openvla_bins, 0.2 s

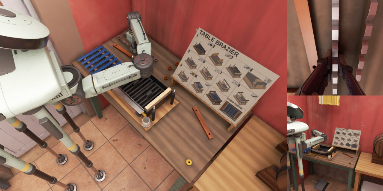R -62 -321 1379, -1 54 84, 73 -57 37, 12. Base. Camera 1022, 0 -54 -84

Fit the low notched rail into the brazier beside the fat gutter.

128 127 97 128 128 128 13 128 128 128
